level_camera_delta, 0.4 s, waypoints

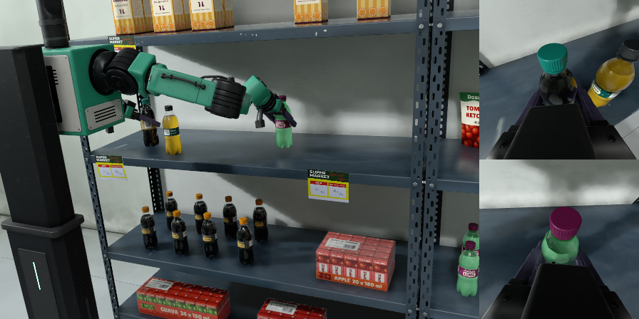R 126 384 1571, 44 65 63, 82 0 -57, 56. L -360 382 1716, 62 53 58, 68 0 -73, 56. Camera 1348, -2 31 95, 100 8 0

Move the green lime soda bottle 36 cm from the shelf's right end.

R519498478500500500496 L507500403500500500495
